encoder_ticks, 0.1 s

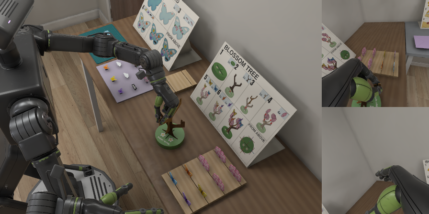R joints 15 46 81 124 61 -100 51, 279 -574 408, 90 24 -36, 35 -89 29, 96, tips 15 -12 123, 21 106 124, 4 106 125, -13 107 122, -28 104 102. L joints 70 0 -62 77 73 -68 29, 457 -193 175, -37 -29 -88, -67 74 4, 0, tips 17 -38 125, 18 -50 125, 6 -45 62, -10 -43 56, -22 -42 51. Torso joints 443. Base. Camera 207 -916 1144, 21 62 -76, 94 -33 0
2214,2572,2974,3456,2748,916,2633,96,15,-12,123,21,106,124,4,106,125,-13,107,122,-28,104,102,2844,2049,1340,2926,2875,1274,2378,0,17,-38,125,18,-50,125,6,-45,62,-10,-43,56,-22,-42,51,443,0,0,2048

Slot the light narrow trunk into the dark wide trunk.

2214,2572,2974,3456,2748,916,2633,96,15,-12,123,21,106,124,4,106,125,-13,107,122,-28,104,102,2828,2052,1337,2926,2872,1287,2362,0,20,-50,121,19,-39,121,6,-45,62,-11,-42,56,-21,-41,52,443,0,0,2048
